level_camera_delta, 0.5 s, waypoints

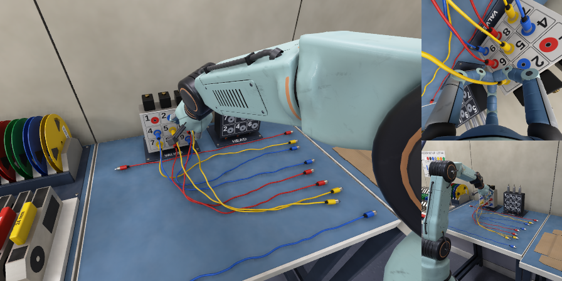R -63 350 522, -20 75 64, -40 -65 64, 0, tips 0 -2 131, 8 4 131, -8 5 131. Base. Head -18 38. Camera 488, 0 62 79, 100 0 0

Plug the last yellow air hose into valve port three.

R496505513500500500516t500518483i477487476m523486475 B500500500
